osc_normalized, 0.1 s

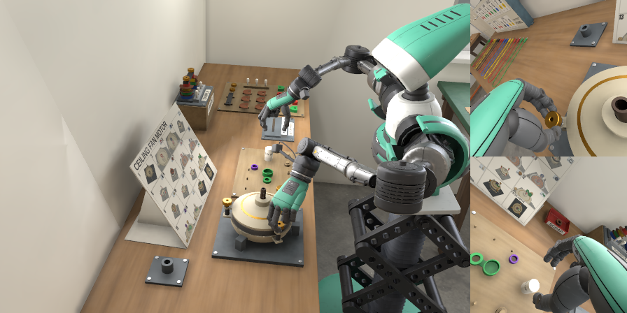R 443 -209 150, 0 1 -100, 100 1 0, 51, tips 15 14 124, 23 80 125, 6 80 125, -10 40 66, -22 39 60. L 411 275 106, 0 0 -100, -55 -84 0, 19, tips 17 -29 124, 24 -64 126, 7 -63 125, -10 -43 56, -22 -42 51. Base. Camera 456 1283 926, 7 -85 -52, -99 -10 3

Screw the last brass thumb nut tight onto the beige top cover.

[0.000, 0.000, 0.000, 0.000, 0.000, 0.000, -0.07, 0.000, 0.000, 0.000, 0.000, 0.000, 0.000, 0.000, 0.000, 0.000, 0.000, 0.000, 0.000, 0.000, 0.000, 0.000, 0.002, 0.001, 0.003, 0.002, 0.002, -0.324, 0.90, 0.000, 0.000, 0.000, 0.000, 0.000, 0.000, 0.000, 0.000, 0.000, 0.000, 0.000, 0.000, 0.000, 0.000, 0.000, 0.000, 0.000, 0.000]
